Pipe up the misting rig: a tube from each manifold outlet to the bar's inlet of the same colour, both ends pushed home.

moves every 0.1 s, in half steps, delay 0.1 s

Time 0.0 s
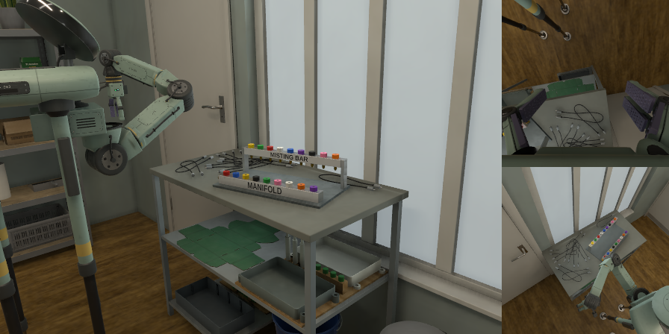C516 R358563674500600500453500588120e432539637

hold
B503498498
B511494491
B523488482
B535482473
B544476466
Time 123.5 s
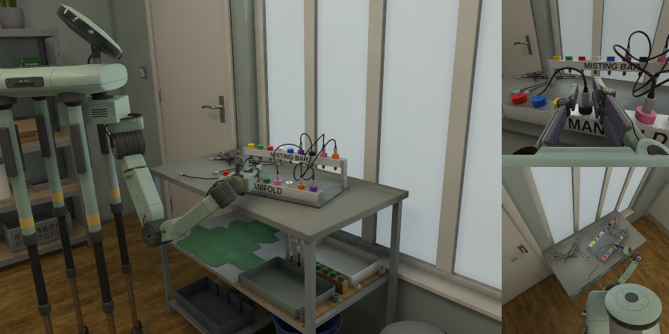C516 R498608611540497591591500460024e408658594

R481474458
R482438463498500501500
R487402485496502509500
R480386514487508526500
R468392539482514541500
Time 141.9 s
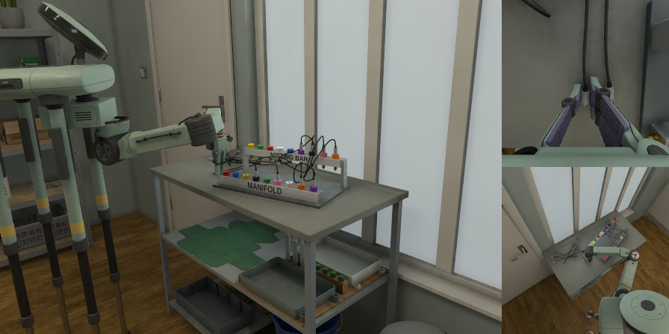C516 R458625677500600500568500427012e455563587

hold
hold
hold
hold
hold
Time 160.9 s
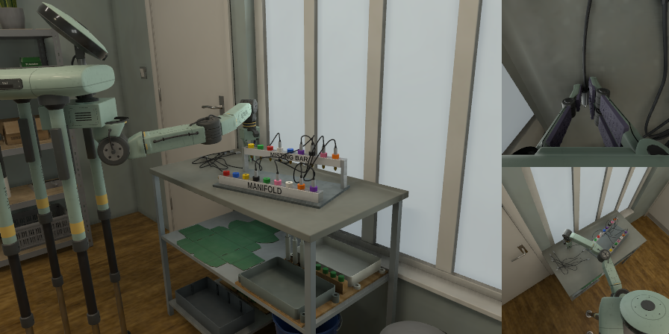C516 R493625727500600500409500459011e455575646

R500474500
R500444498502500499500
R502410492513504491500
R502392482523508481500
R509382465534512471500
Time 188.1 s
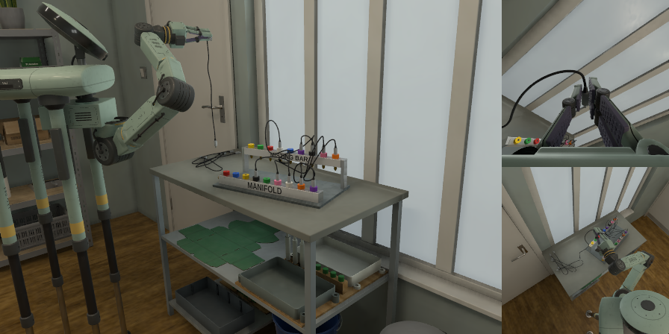C516 R455487673588504547530418451011e438532579

R508624469497498514500e524576461
R521624458501498515500e521594449
R537614443507496512500e517626438
R550602430512492511500
R559588420512486509500
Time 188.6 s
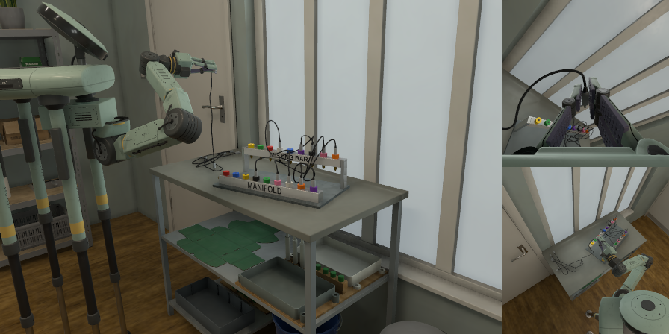C516 R460518662586511550539423450011e444556567

R563578412513482507500
R563574410505482505500
R563576412497486503500
R562586414491492502500e436640484
R556592421493498502500
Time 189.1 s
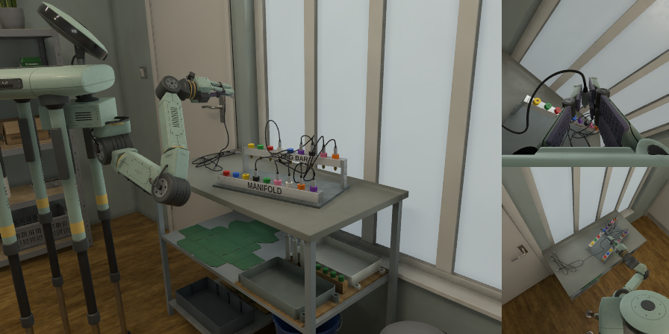C516 R476539639577513562550427453011e433603552

R551596426511502513500
R546594429534502523500
R546596431549500528500
R545592435551500529500
R543596434552500531500
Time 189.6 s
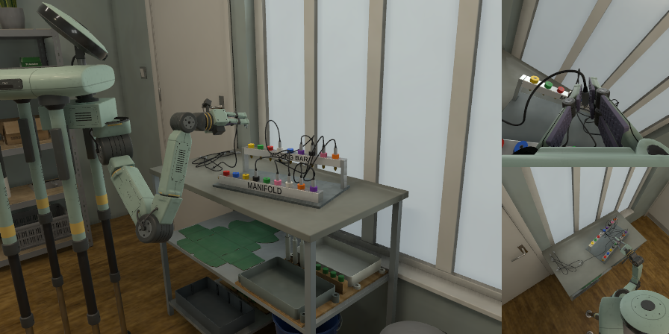C516 R489565620575509565560449438011e415638558

R542596436552500531500
R543602441547502528500
R542606448539502524500
R538598462527500517500
R535586476516500510500
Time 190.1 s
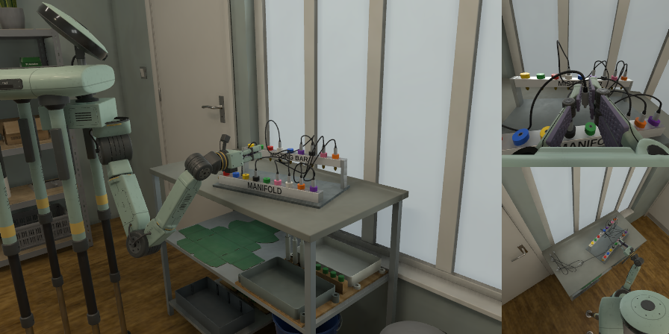C516 R500591604574499567567494426011e399659576

R530558495
R522532510
R514514512
R509506506
R503502503
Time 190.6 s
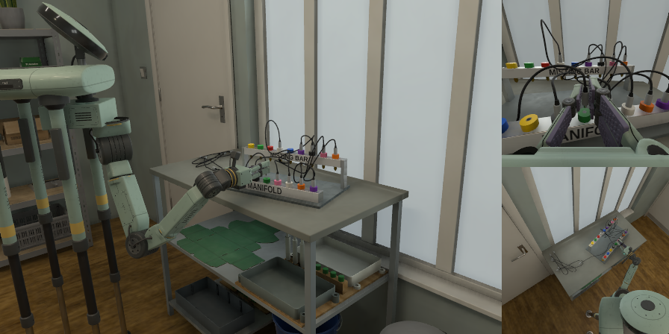C516 R507603604574498567567499426011e396663583

hold
hold
hold
hold
R500506502500500498500
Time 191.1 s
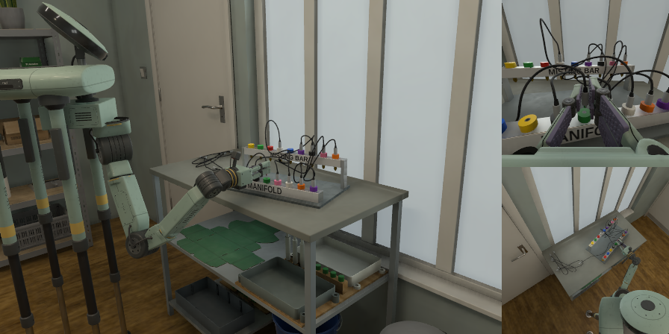C516 R507603604574498567567499426011e396663583

R499514504
R499516504500500498500
R500514502
R502516500
R501518502500500502500
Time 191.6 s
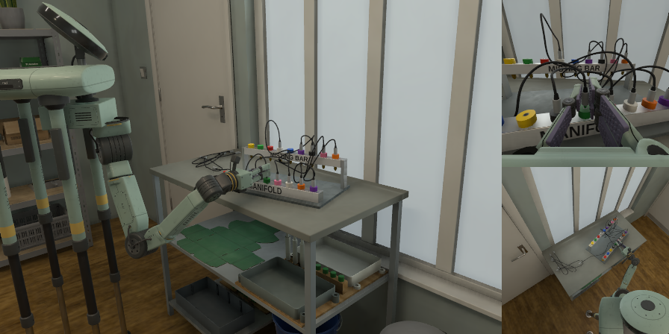C516 R507606605574497567567498426011e394664585

R501522502497500503500
R503526503497498505500
R506528501496498507500
R506530501496498509500
R506532501
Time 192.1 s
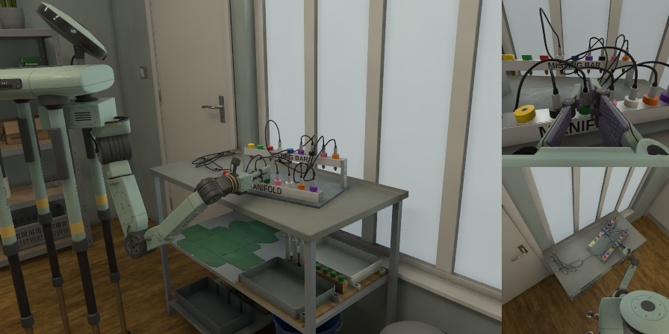C516 R507608605574498567567498426011e393665586

R505530503
R503522503499500506500
R501512502499500504500
R502504500500500502500
R500498500502500500500
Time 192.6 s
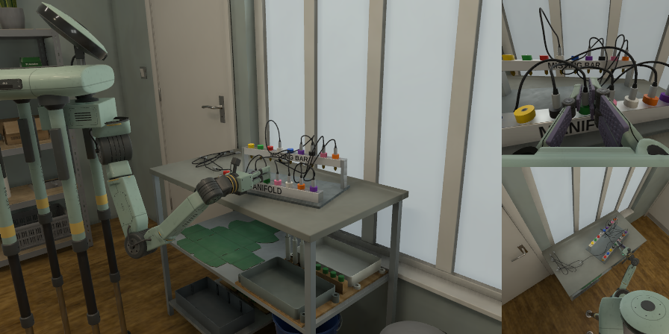C516 R507608605574497567567498426011e393665586

R500496502502500499500
hold
hold
R500496502500500498513
hold
hold
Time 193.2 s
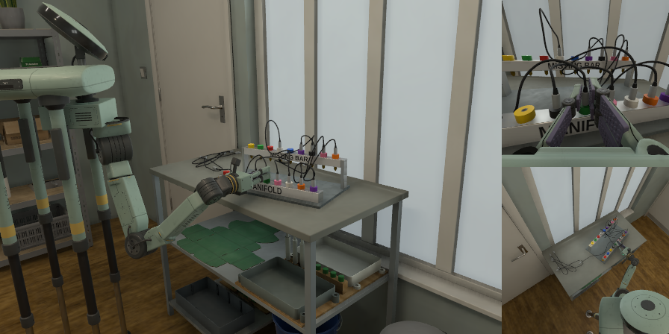C516 R507608605574497567567498426011e393665587

hold
hold
hold
hold
hold
R481492483
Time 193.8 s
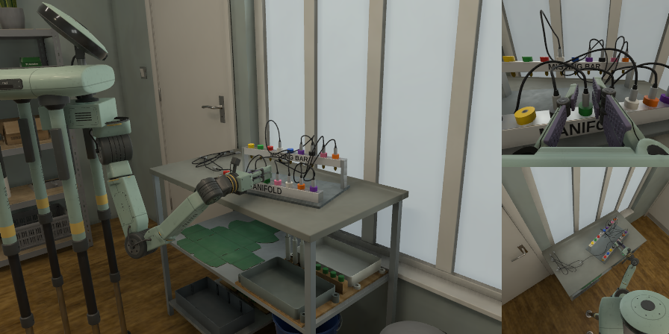C516 R507607605574496567567498426024e393665587

R466476469500500502500
R470438472501500504500
R482404489500500510500
R486394515501500529500
R480400538503502546500
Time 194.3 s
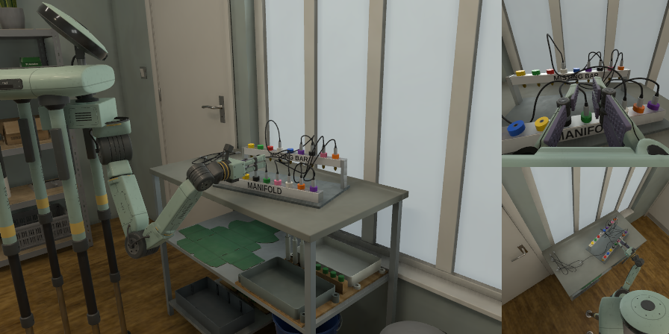C516 R501593601574501567567503426024e396661579

R470420563504506559500
R464444578505510563500
R459464593504514567500
R455482598504518569500
R453498600504524569500
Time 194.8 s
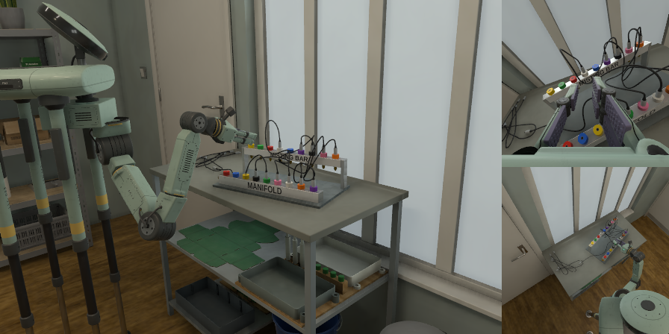C516 R492576620568539561548538421024e417636558

R451512597502528568500e580376493
R451522597498534567500e567356486
R452528593494538565500e556342489
R453534591493540562500e548338506
R453538591492542560500
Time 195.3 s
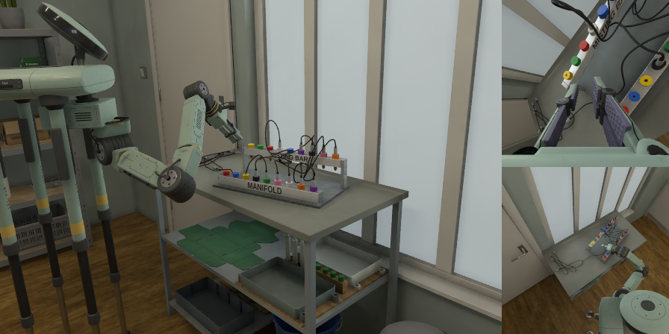C516 R479581646549577542495551414024e437600555

R450540593488544557500e539338553
R448544594485546552500e531344567
R447546592482548547500
R448550596483546543500
R447552600481544536500e542462630
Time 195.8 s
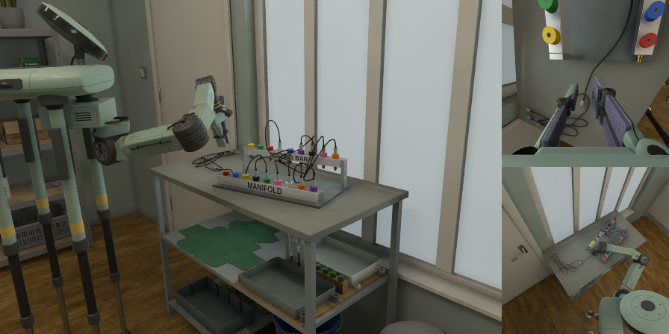C516 R466592671519597515441524423024e449563572

R443554599480540532500e527452626
R454560577485528521500
R471564553493516511500
R487554526
R496538507
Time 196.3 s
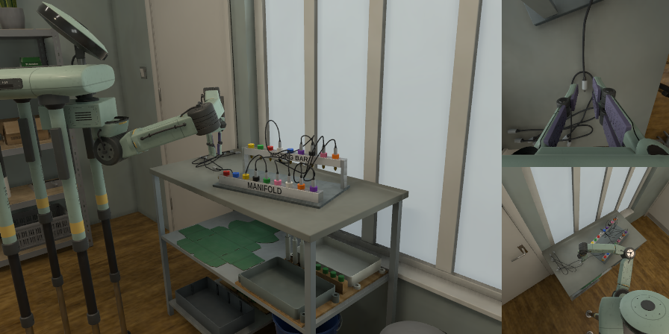C516 R455608691500600499420499441024e456556601

R500522500502500500500
R500512500
R500506500
hold
hold
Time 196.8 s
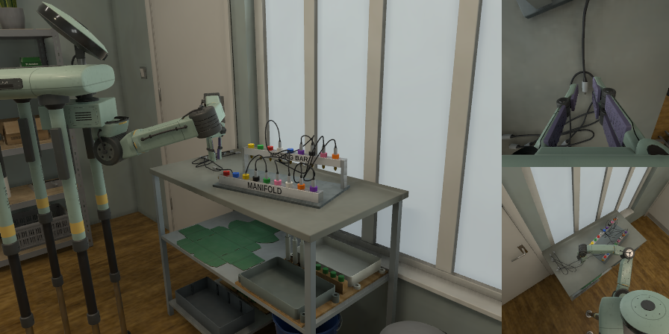C516 R455613691500600500420500441024e457559601

hold
R500520502500498500500
R501538502500496500500
R501546502
R500542500
R498532500
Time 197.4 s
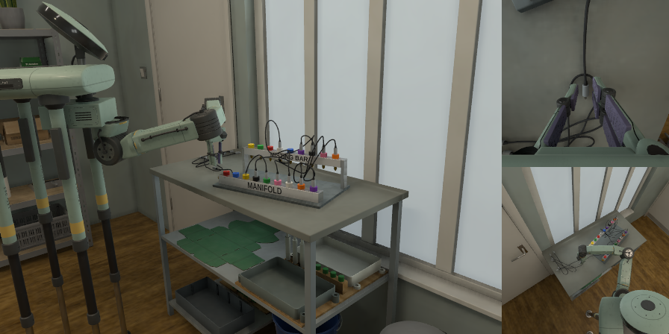C516 R455619691500600500421500439024e458562601

R500520500
R500510500
R500504500
R500504500500500500490
R500504500500500500490
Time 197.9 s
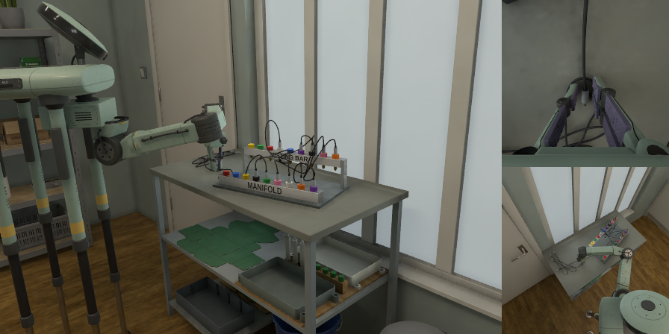C516 R455624691500600500421500439024e458564601

R500504500500500500490
R502502500500500500480
hold
hold
hold
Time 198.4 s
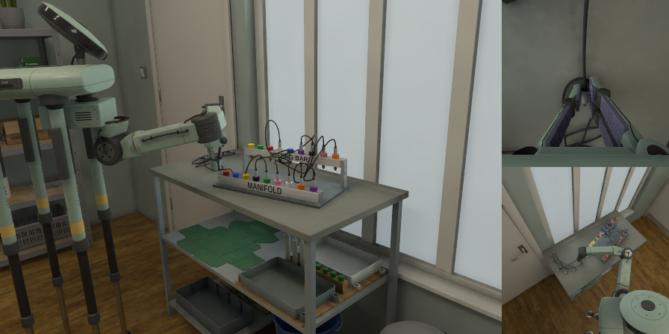C516 R455624691499600500421499439012e458564601

hold
hold
hold
hold
hold
